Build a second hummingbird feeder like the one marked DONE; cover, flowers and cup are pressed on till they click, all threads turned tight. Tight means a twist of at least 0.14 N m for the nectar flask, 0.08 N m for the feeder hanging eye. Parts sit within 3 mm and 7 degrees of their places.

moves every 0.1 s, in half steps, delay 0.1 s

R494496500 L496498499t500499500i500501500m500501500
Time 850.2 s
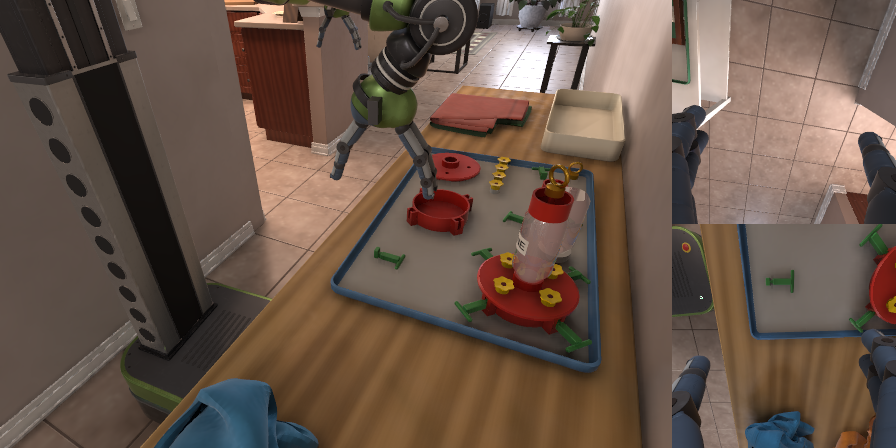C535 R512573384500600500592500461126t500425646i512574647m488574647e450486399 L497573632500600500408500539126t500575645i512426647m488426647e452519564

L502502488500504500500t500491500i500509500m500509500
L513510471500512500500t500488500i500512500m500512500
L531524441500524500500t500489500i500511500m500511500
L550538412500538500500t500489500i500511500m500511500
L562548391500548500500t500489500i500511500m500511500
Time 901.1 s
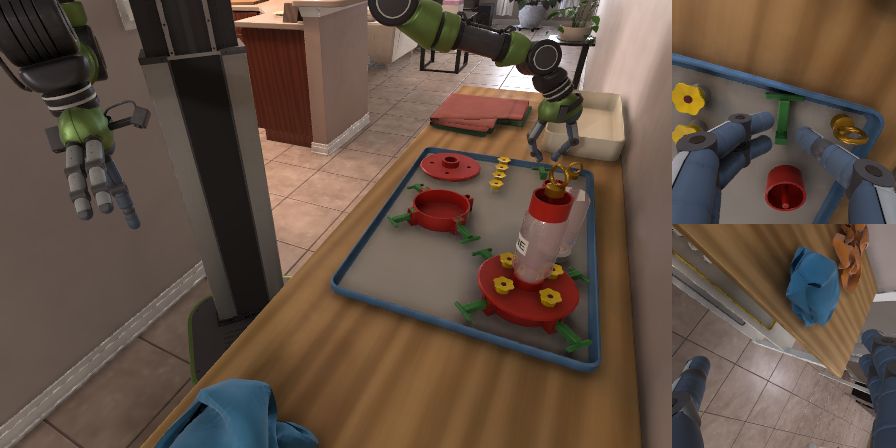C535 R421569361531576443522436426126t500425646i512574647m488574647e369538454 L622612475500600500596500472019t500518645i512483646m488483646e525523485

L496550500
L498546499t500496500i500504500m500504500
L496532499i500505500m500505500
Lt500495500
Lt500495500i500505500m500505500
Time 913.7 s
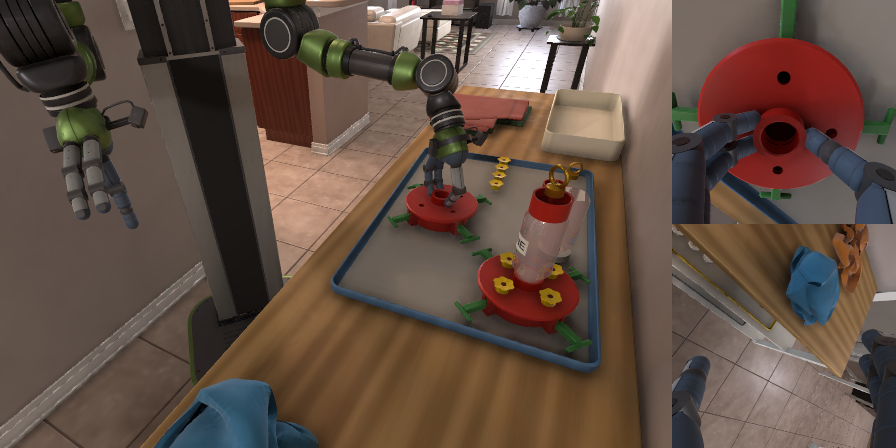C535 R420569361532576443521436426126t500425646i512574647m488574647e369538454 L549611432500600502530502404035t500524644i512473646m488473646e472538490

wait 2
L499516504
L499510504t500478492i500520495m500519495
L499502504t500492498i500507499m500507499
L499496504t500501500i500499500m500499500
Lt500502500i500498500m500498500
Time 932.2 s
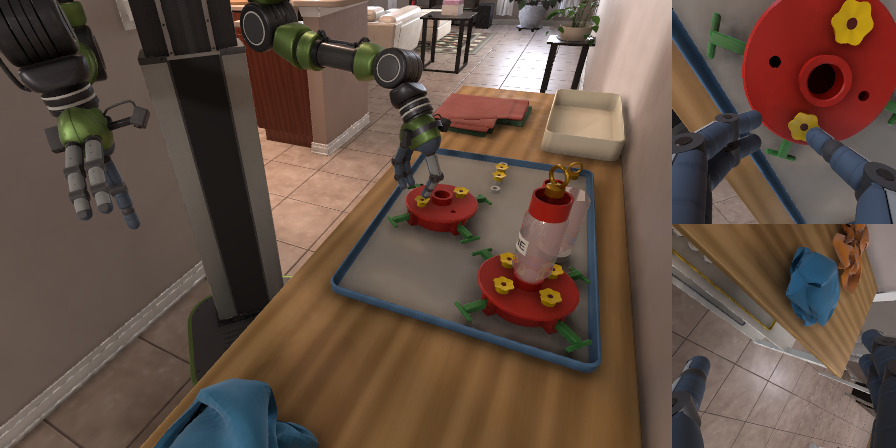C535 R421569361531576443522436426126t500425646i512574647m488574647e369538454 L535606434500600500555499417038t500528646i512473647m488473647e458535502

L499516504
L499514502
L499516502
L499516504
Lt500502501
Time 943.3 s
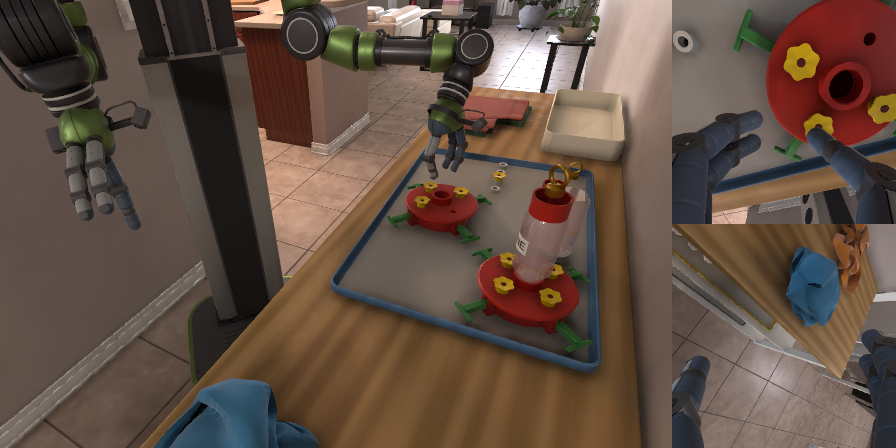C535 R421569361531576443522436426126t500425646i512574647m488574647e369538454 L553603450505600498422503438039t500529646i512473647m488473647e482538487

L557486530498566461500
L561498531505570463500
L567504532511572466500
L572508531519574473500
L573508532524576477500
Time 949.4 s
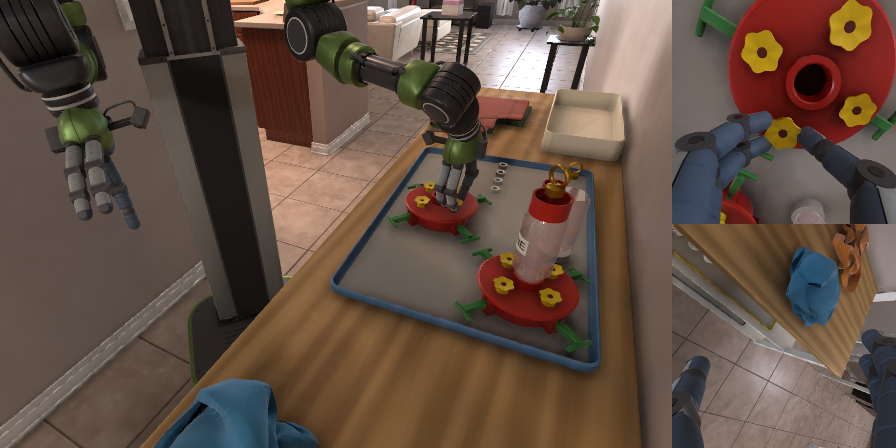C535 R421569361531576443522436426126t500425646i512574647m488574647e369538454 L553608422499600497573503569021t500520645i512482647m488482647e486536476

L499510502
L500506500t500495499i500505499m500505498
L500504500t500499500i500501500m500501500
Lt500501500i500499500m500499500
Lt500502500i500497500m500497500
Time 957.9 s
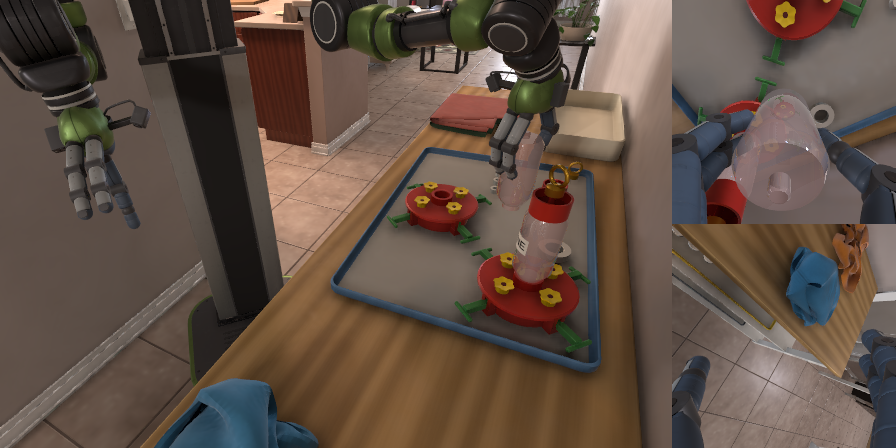C535 R421569361531576443522436426126t500425646i512574647m488574647e369538454 L567575396500600500586500552050t500533645i512467647m488467647e499528456

L351502418500506500500
L354502417
L354504417499506502500
L354504417499506502500
L354504417499506502500
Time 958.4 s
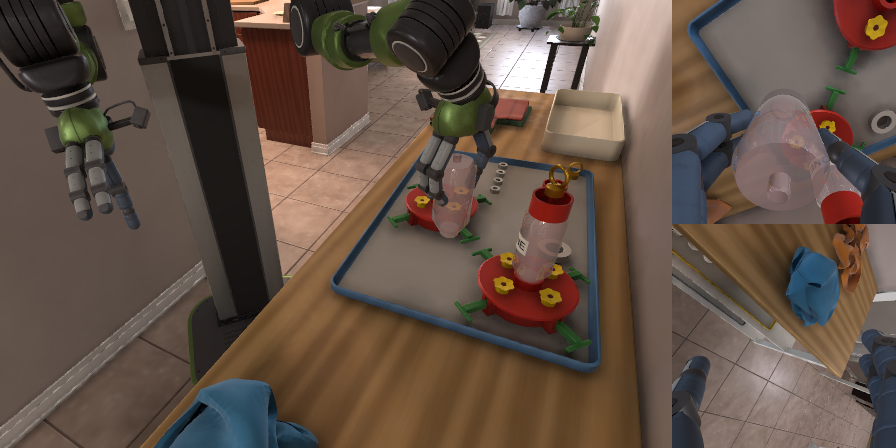C535 R421569361531576443522436426126t500425646i512574647m488574647e369538454 L536576379501600500587499549050t500533645i512467647m488467647e489529451

L353504419499506502500
L354502417499506502500
L356504418499506502500
L357502419500506500500
L362502423500506500500
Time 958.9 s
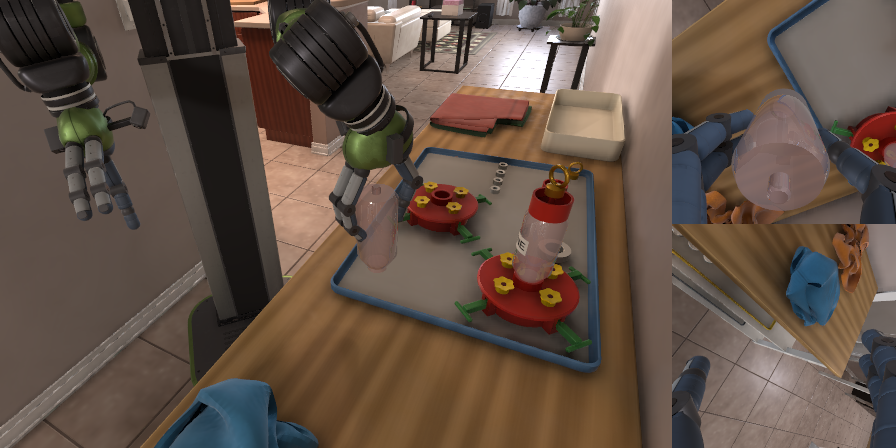C535 R421569361531576443522436426126t500425646i512574647m488574647e369538454 L505577361500600500589500545050t500533645i512467647m488467647e480524439

L370502430
L399500445499504502500
L429500463
L462498481
hold
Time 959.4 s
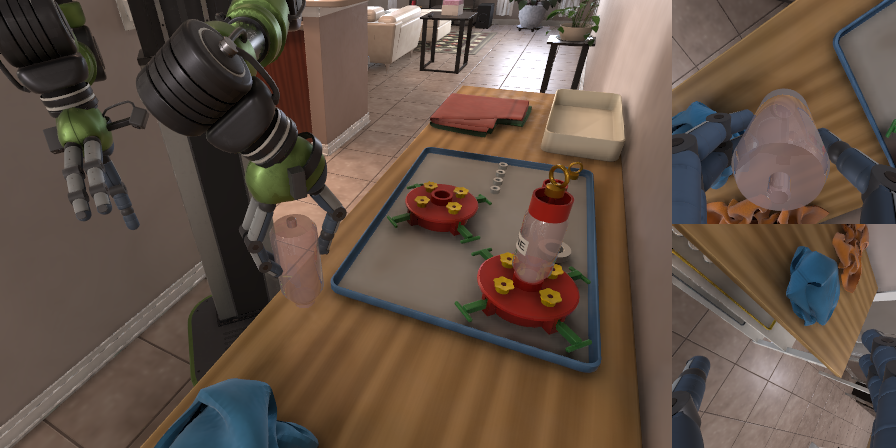C535 R421569361531576443521436426126t500425646i512574647m488574647e369538454 L481578347501600501591499542050t500533645i512467647m488467647e470513426

hold
hold
hold
hold
hold
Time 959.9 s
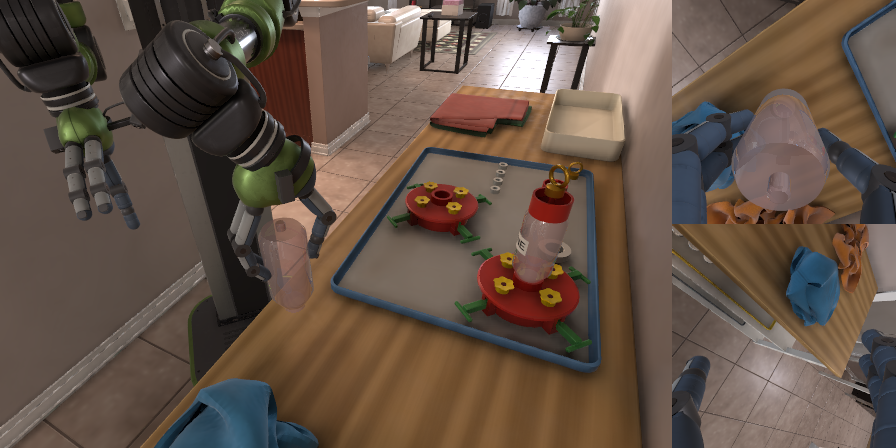C535 R421569361531576443521436426126t500425646i512574647m488574647e369538455 L479578346500600500591500542050t500533645i512467647m488467647e469512424

hold
L503500503
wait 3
L501498503
hold
hold
B498502501
B494509505
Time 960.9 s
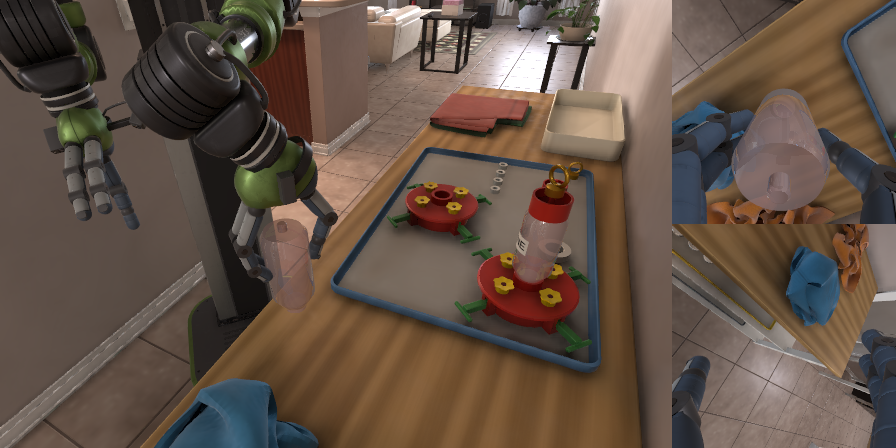C535 R421569361532576443521436426126t500425646i512574647m488574647e369538454 L479579346500600500591500542050t500533645i512467647m488467647e470512424

B487518510
B480528516
B473537521
B467544526
B463549529
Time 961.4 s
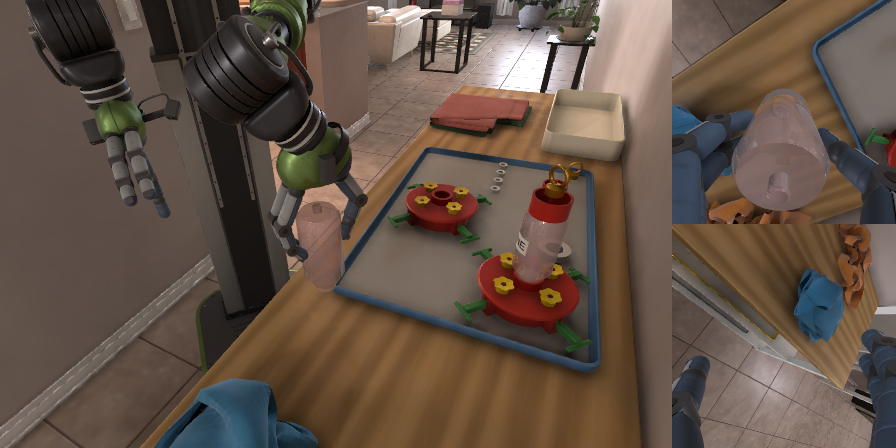C535 R433570371534576445524436427126t500425646i512574647m488574647e378538464 L492579359500600501589500546050t500533645i512467647m488467647e480513438

B460552531
B459554531
B459554531
B461553531
B464549529
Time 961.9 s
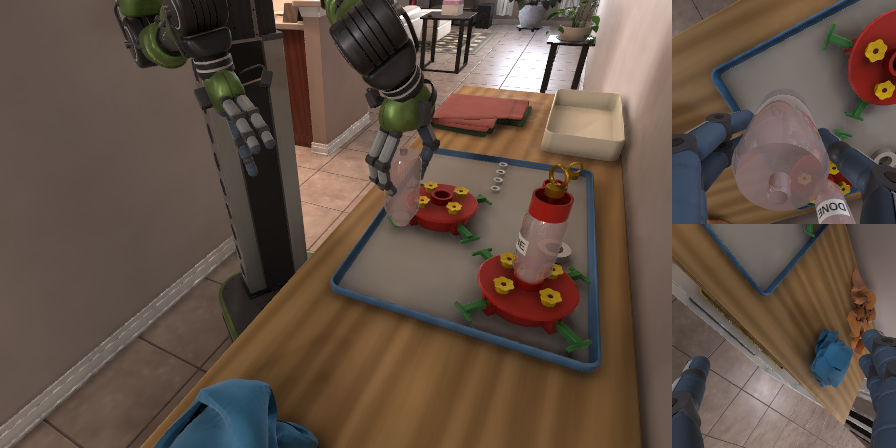C535 R465569404540576449532436430126t500425646i512574647m488574647e399538488 L525579398500600500583500555050t500533645i512467647m488467647e503512474

B468543526
B473537522
B479529517
B485520511
B493509506
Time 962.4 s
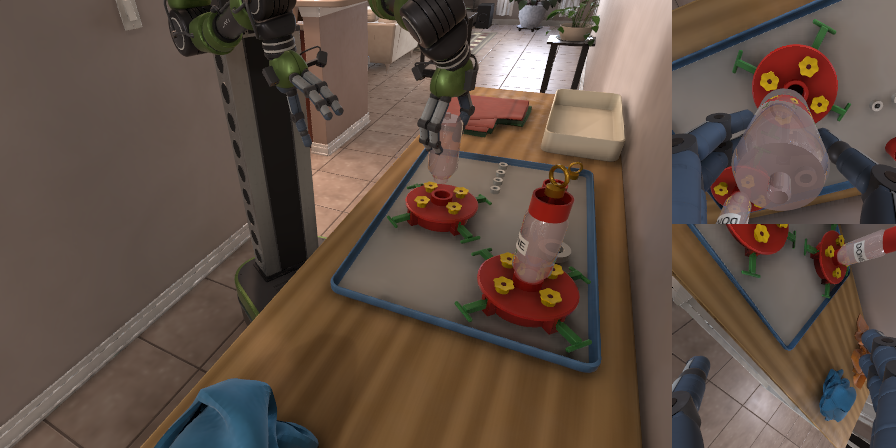C535 R487569431544576452539436434126t500425646i512574647m488574647e415538509 L548578431500600500578501562050t500533645i512467647m488467647e519512504

hold
hold
hold
hold
hold
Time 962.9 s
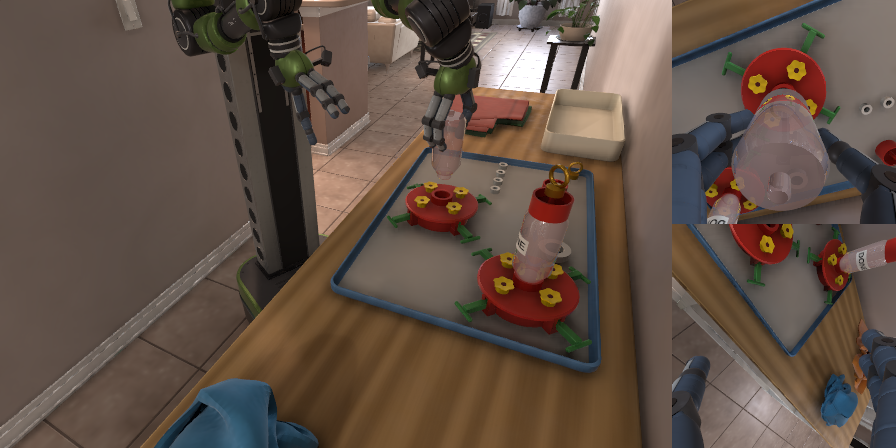C535 R489570433545576453539436434126t500425646i512574647m488574647e416538511 L549579433500600500578500563050t500533645i512467647m488467647e521512507

hold
hold
hold
hold
hold
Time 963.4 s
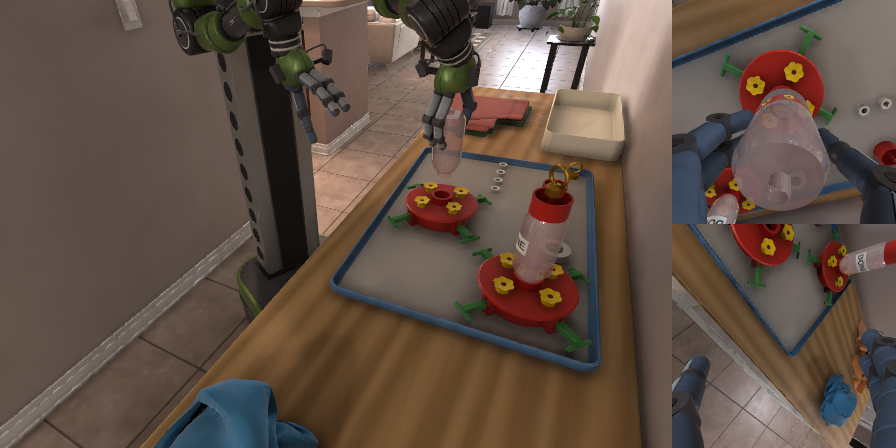C535 R489569434545576453539436434126t500425646i512574647m488574647e416538511 L549578434500600500578500563050t500533645i512467647m488467647e521512507

hold
hold
L500514504497500501500t500484497i500516496m500516496
L501530503
L500540500
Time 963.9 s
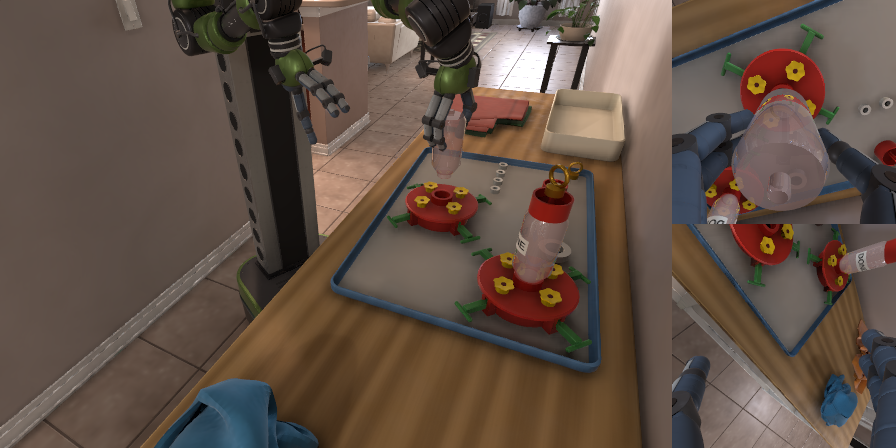C535 R489569434545576453539436434126t500425646i512574647m488574647e416538511 L549579433500600500578500563050t500533645i512467647m488467647e521512507

L500538500497500501500
L500526500
hold
L499502504
hold
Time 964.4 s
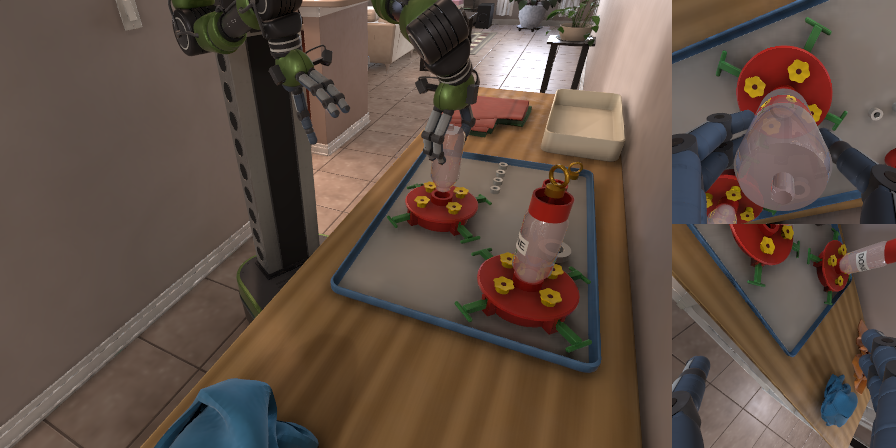C535 R489569433545576453539436434126t500425646i512574647m488574647e416538511 L549586433499600499578502563050t500534645i512468646m488468646e521511506

hold
hold
L499506502501500498500
L497514501
L497520501
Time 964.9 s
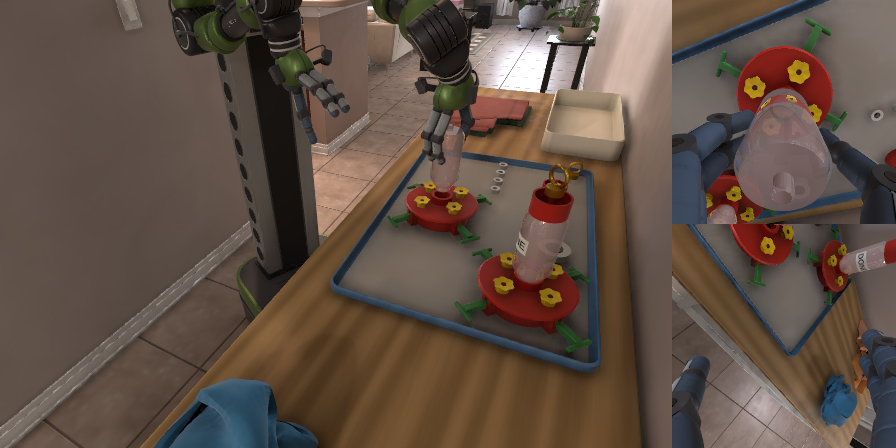C535 R489569434545576453539436434126t500425646i512574647m488574647e416538511 L549586433499600499578502563050t500534645i512468646m488468646e521511506

L499520502501500498500
hold
hold
L499500504
hold
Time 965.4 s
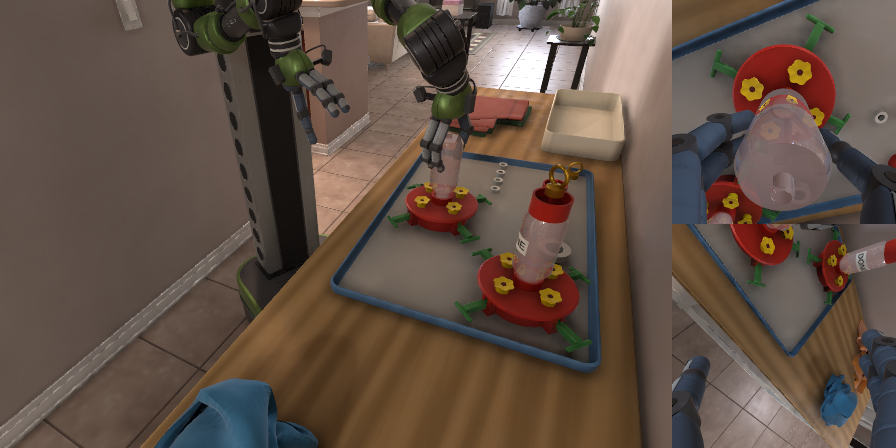C535 R489569434545576453539436434126t500425646i512574647m488574647e416538511 L549590433500600499578500563050t500534645i512468646m488468646e521509504

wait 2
L500502504t500484497i500513497m500513497
L500506504500508500500t500486497i500512497m500512497
L499506502500548500500t500487498i500511498m500511498
L499504502500596500500
L499504504500632500500t500488498m500510498
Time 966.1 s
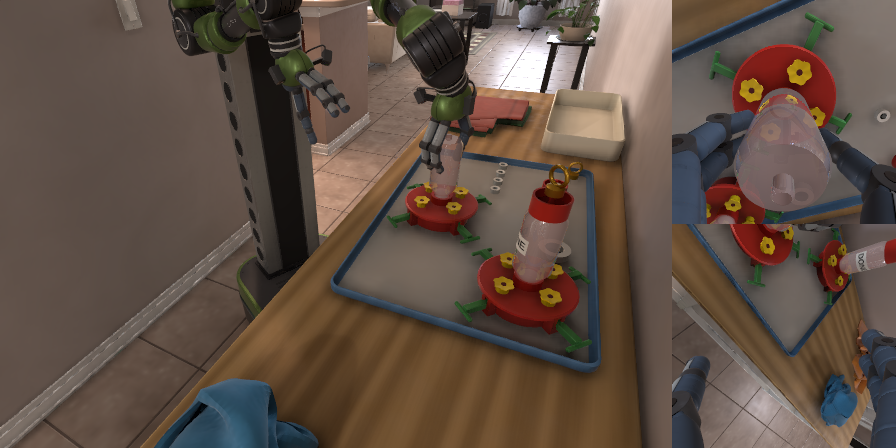C535 R489569434545576453539436434126t500425646i512574647m488574647e416538511 L549591433500600499582500558050t500534645i512467646m488468646e520510505

L499504504500646500500i500510498
L499504504500650500500
L499504504500650500500t500488498m500509498
L499504504498646499500
L499504504498638499500t500489498i500508498m500508498
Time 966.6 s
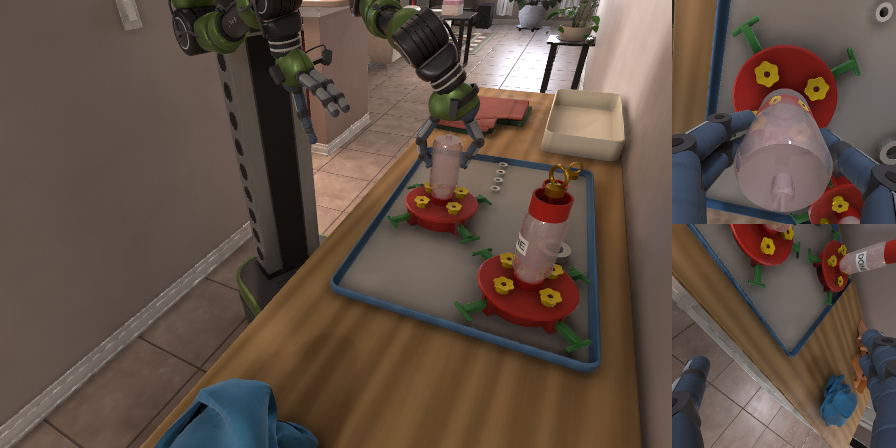C535 R489569434545576453539436434126t500425646i512574647m488574647e416538511 L549591433499600501593502463050t500535645i512468646m488468646e518525523

L499500504496604499500t500495499i500504499m500504499
L500498504t500501500i500499500m500499500
L500496504498496499500t500502500i500498500m500498500
L501496503500438500500t500503500i500497500m500497500
L499496502500394500500t500503500i500496500m500496500
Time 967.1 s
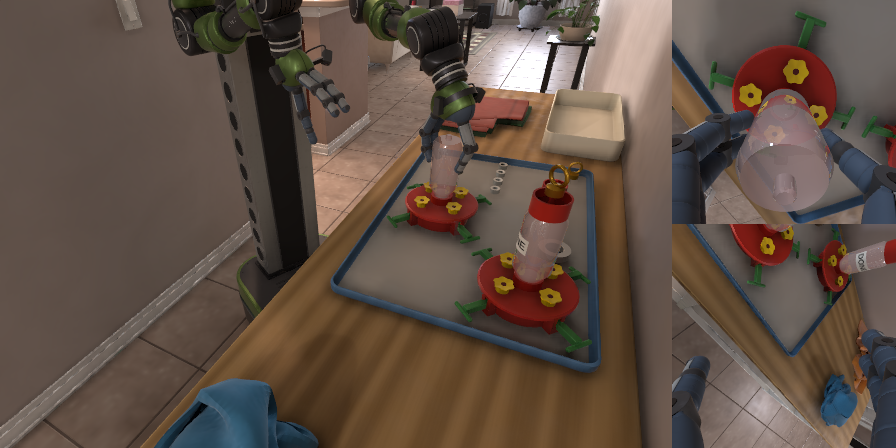C535 R489569434545576453539436434126t500425646i512574647m488574647e416538511 L549591433500600500553500415053t500537645i512467646m488467646e519529532

L500496500500368500500
L500496500499356497500
L502496501499350497500i500498500m500498500
L500496500501350498500
L502496501501350498500i500499501
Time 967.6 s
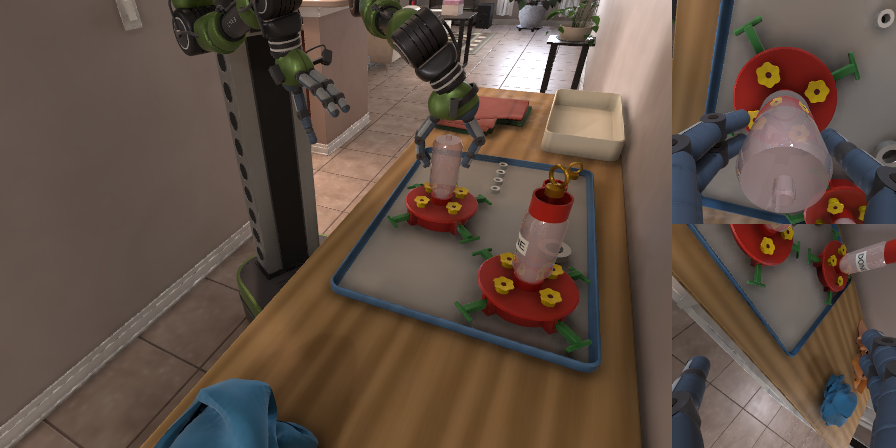C535 R489569434545576453539436434126t500425646i512574647m488574647e416538511 L549591433499600500599501488060t500540645i512463646m488463646e518523520

L501496503501372498500t500495500i500505501m500505501
L500496504501416498500
Lt500495500
Lt500495500i500501500m500505500
L500498504500522500500t500497500i500502500m500502500
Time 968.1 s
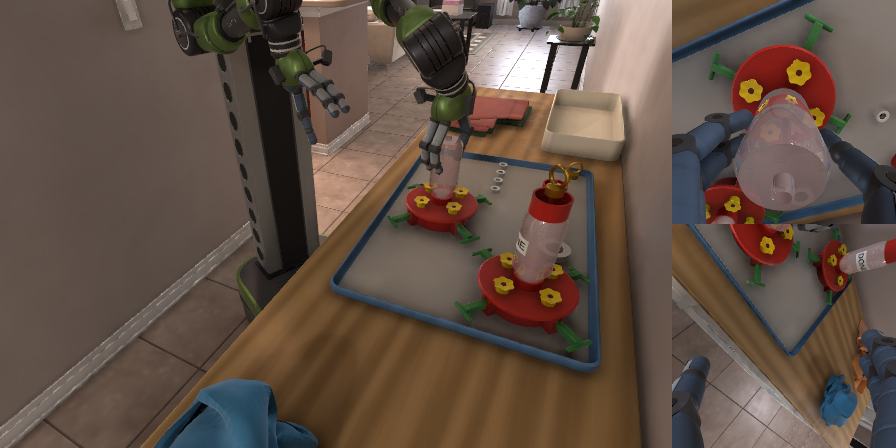C535 R489569433545576453539436434126t500425646i512574647m488574647e416538511 L549591433501600500578500562053t500536645i512466647m488466647e521509504

L501502503499568502500t500494499i500506499m500505499
L499504502500612500500t500490498i500509498m500509498
L499504504500638500500t500489497i500509498
L499502504501648498500t500488497i500510498m500509498
L499502504501650498500t500488498
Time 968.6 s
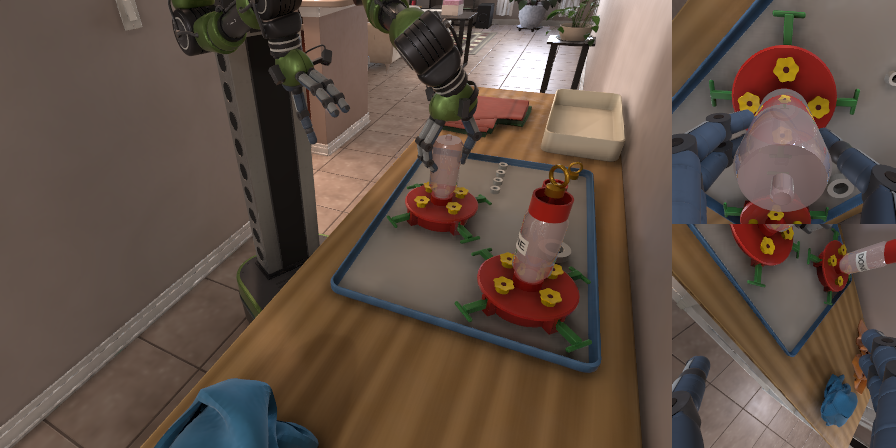C535 R489569434545576453539436434126t500425646i512574647m488574647e416538511 L549591433499600500598501518051t500535645i512467646m488467646e519518514

L500502504498648499500
L500502504498644499500i500509499
L501500503496628499500t500492499i500506499m500506499
L501496503496586499500t500497500i500502500m500502500
L501494503496536499500t500501500i500499500m500499500
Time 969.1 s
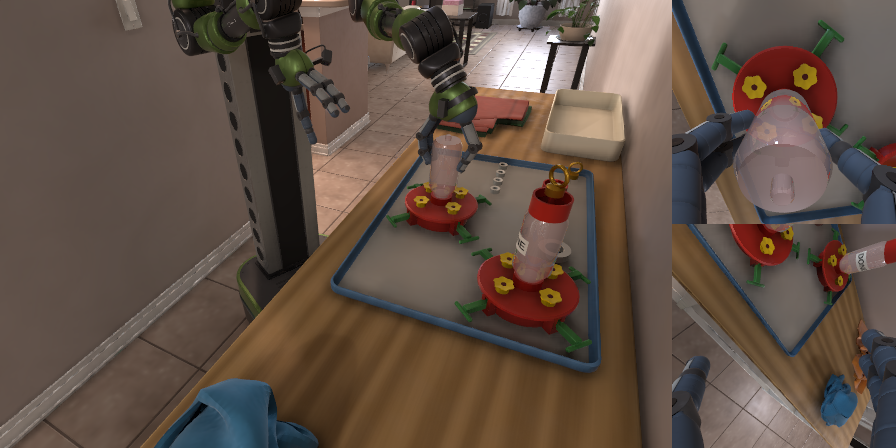C535 R489569434545576453539436434126t500425646i512574647m488574647e416538511 L549591433500600501565501424051t500535645i512467646m488468646e518528530

L501496503498470499500t500502500i500498500m500498500
L501496503499418502500t500503500i500497500m500497500
L499498502499380502500t500503500i500497500m500497500
L500498500500362500500i500497500
L500496500499354497500m500498500
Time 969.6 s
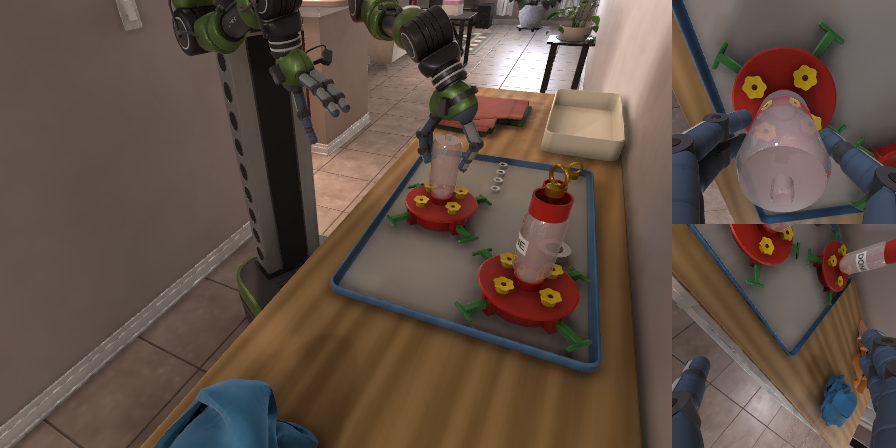C535 R489569434545576453539436434126t500425646i512574647m488574647e416538511 L549591434499600501578501438057t500538645i512464647m488464646e518527529

L500496500501350498500m500498500
L500496500501350498500i500499500
L501496503501352498500t500498500i500502500m500502500
L501496503501388498500t500495500i500505500m500505500
hold
